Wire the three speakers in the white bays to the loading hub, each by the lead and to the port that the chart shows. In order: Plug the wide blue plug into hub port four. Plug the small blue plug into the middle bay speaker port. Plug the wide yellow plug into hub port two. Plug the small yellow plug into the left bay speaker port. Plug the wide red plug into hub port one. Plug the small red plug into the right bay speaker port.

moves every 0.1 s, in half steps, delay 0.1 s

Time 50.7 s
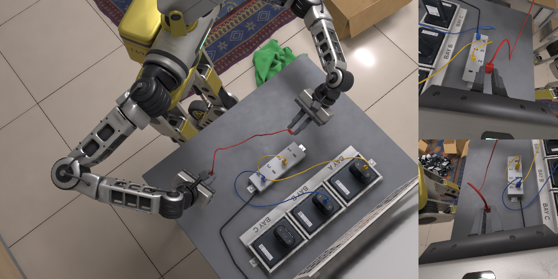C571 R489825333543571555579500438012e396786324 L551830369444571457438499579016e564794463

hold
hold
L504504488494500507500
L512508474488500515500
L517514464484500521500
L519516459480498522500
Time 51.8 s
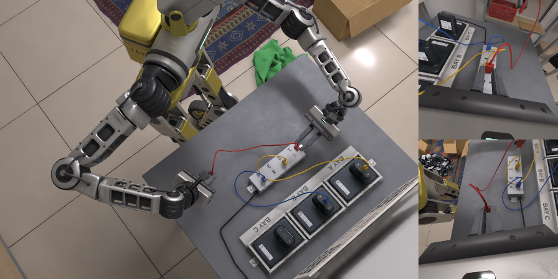C571 R489825333543571555579500438012e396786324 L556841358431548446438500579016e556803447

L500542500
L500530500
L500520500
L500514500
L500510500
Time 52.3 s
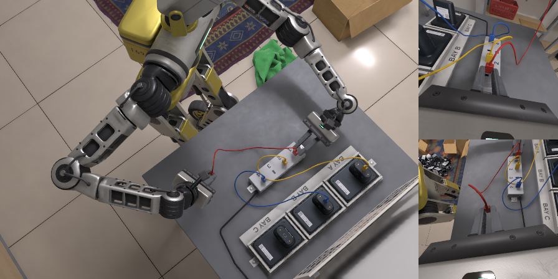C571 R489825333543571555579500438012e396786324 L556849358431548446438500579016e553805444

L500508500
L500508500
L500512500
L500516500
L501520502502500499500
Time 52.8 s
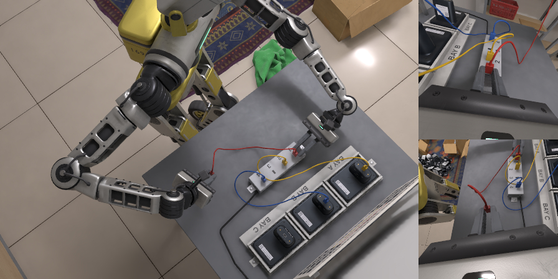C571 R489824333543571555579500438012e396786324 L557851358431547445438500578016e552805443

L499522503
L499526503
L498528501
L498522501
L498520501
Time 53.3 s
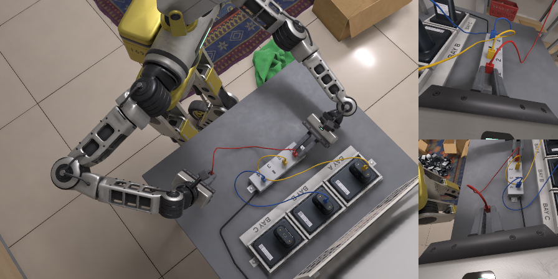C571 R489824333543571555579499438012e396786324 L557852358430546445438501578016e551805440

L498516501
L498510501
L498506501
L498502501
hold
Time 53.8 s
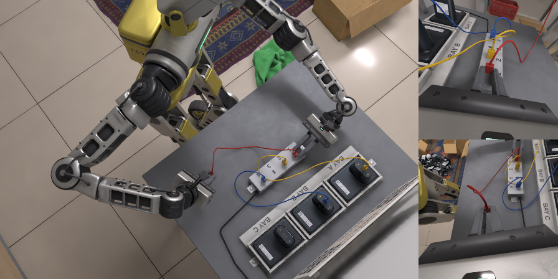C571 R489825333543571555579500438012e396786324 L557852358431547445438500578016e552806442

hold
L498500501500500500515
hold
L500500500
hold
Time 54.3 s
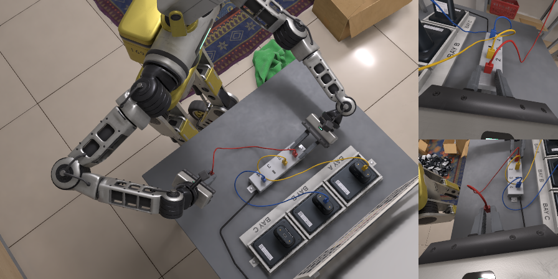C571 R489824333543571555579500438012e396786324 L556853358431548445438500578031e552806443

R503500497 L503496503
R518494485500502500500 L518478515
R538490469502506499500 L534458530502500499500
R559484451502510499500 L548442555506500493500
R573484437502512499500 L554432576510500488500
